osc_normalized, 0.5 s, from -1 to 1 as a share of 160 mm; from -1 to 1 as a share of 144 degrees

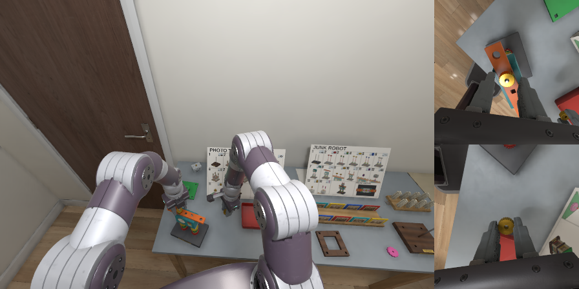R 402 -190 936, -3 10 -100, 99 17 -1, 25. L 445 15 995, -1 1 -100, 32 -95 -1, 38. Base. Head -17 43. Camera 23 -27 1742, 70 -21 -69, -29 -96 0

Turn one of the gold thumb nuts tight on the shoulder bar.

[0.134, 0.613, 0.367, 0.003, -0.003, 0.240, 0.67, -0.112, 0.548, 0.087, -0.001, -0.001, 0.162, 0.20, 0.000, 0.000, 0.000, 0.000, 0.000]
